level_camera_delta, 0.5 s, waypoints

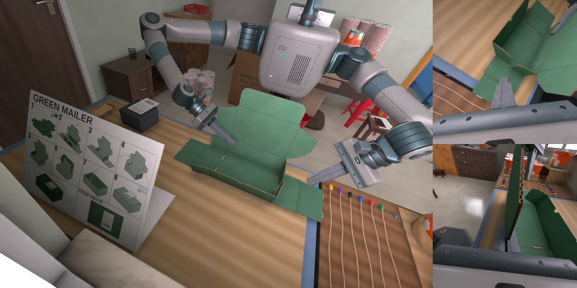R 128 511 592, 79 49 -36, -41 0 -91, 3. L 367 471 389, -40 89 20, -27 -32 91, 0. Base. Camera 585, 8 67 74, 99 -13 0

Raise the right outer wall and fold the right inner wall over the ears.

R493484503496500491498 L590515460544430497501 B500500500
